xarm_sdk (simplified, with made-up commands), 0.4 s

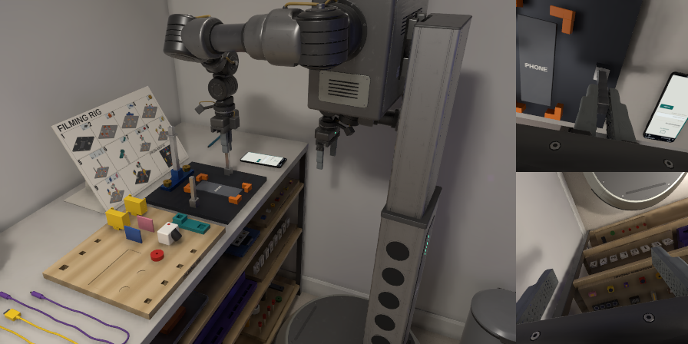R 226 -222 26, 0 0 -100, 0 100 0, 110. L 485 25 113, -2 2 -100, 11 -99 -2, 11. Base. Camera -258 1043 703, 46 -75 -48, -86 -51 -2
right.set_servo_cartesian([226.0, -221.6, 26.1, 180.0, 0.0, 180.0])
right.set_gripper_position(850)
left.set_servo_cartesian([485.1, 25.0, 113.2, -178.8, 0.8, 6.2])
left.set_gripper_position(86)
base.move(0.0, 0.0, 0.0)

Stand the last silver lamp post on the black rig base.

right.set_servo_cartesian([226.1, -221.7, 26.1, 180.0, 0.0, 180.0])
left.set_servo_cartesian([482.6, 26.5, 104.9, -180.0, 0.0, 6.2])
left.set_gripper_position(1)
